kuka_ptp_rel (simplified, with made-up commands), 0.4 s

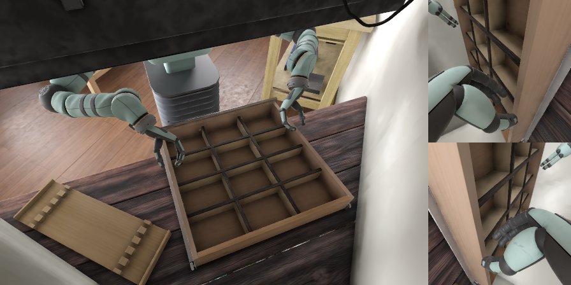R joints 52 59 -38 114 65 -60 -24, 587 -167 911, 75 -17 -64, 12 99 -11, 28, tips 13 19 105, 17 60 106, 3 59 106. L joints 41 68 -27 112 78 -53 -43, 585 257 910, 75 17 -64, -13 99 11, 27, tips 13 -19 104, 18 -60 105, 3 -59 105. Torso joints 189. Base. Camera 997 -155 1452, -62 19 -76, 33 94 -3

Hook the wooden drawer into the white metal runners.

R: PTP_REL {A1 -3.19, A2 -1.97, A3 -0.90, A4 -1.38, A5 -4.96, A6 3.05, A7 -1.40}
R: GRIP(28.3)
L: PTP_REL {A1 -3.21, A2 -2.95, A3 0.10, A4 -1.58, A5 -3.43, A6 2.41, A7 -2.83}
